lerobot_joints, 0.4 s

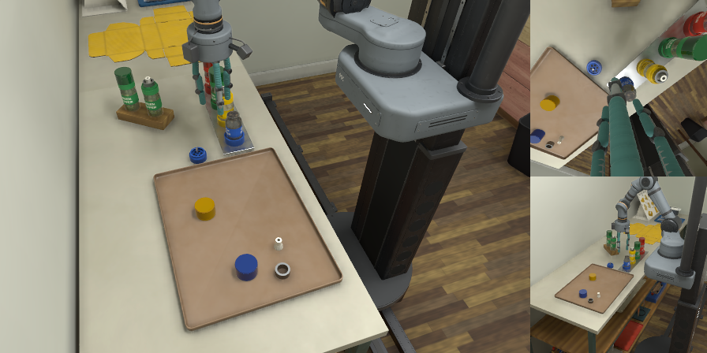R joints 68 -69 28 118 -11 39 -10, 442 -147 158, 0 -1 -100, 1 -100 1, 61. Torso joints 813. Base. Camera 588 718 766, -21 -67 -71, -95 31 0
{"j1.pos": 68.5, "j2.pos": -68.8, "j3.pos": 28.1, "j4.pos": 118.3, "j5.pos": -10.9, "j6.pos": 39.2, "j7.pos": -9.5, "grip.pos": 48, "t1.pos": 813.5, "forward.pos": 0.0, "left.pos": 0.0, "turn_left.pos": 0.0}

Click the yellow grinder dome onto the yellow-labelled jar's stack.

{"j1.pos": 60.3, "j2.pos": -73.9, "j3.pos": 35.2, "j4.pos": 111.6, "j5.pos": -10.6, "j6.pos": 38.6, "j7.pos": 3.8, "grip.pos": 48, "t1.pos": 814.0, "forward.pos": 0.0, "left.pos": -0.1, "turn_left.pos": 0.0}
